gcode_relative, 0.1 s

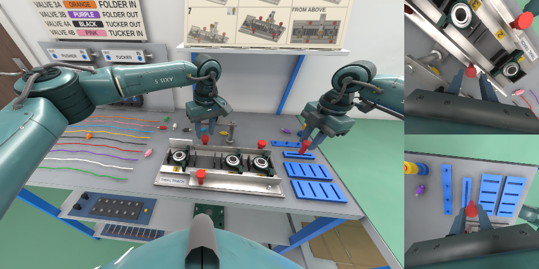R 442 -342 89, 0 0 -100, -98 -21 0, 26. L 490 -10 90, 0 0 -100, -41 91 0, 37. Base. Head 0 41. Camera 114 0 412, 75 0 -66, 0 -100 0

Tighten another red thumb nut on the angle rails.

T1 G91 G1 X-3.8 Y4.6 Z0.3 A-0.1 B-0.1 C3.9 S0.2
